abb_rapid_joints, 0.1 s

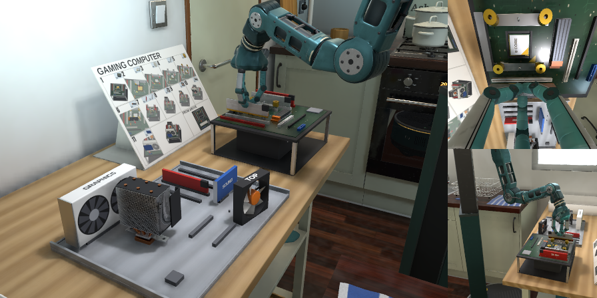R joints 45 9 103 -12 -75 -162, 357 -299 161, 1 2 -100, -45 89 1, 1, tips 0 -6 151, 6 3 152, -12 7 151. Torso joints 824. Base. Camera 434 757 488, -1 -91 -41, -100 1 0
MoveAbsJ [44.7,8.8,103.5,-11.5,-74.7,-161.6], vmax, fine, tool0;
g_MoveTo 1.1;
Set_thumb [0.0,-5.7,151.1];
Set_index [5.6,3.2,151.8];
Set_middle [-12.5,7.2,151.4];
Set_torso [823.7];
Set_base [0.0,0.0,0.0];

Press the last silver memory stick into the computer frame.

MoveAbsJ [44.6,8.7,103.0,-11.7,-74.2,-161.5], vmax, fine, tool0;
g_MoveTo 22.1;
Set_thumb [0.0,15.3,138.1];
Set_index [-21.4,-12.8,128.8];
Set_middle [15.5,-8.8,131.4];
Set_base [0.1,0.0,0.0];
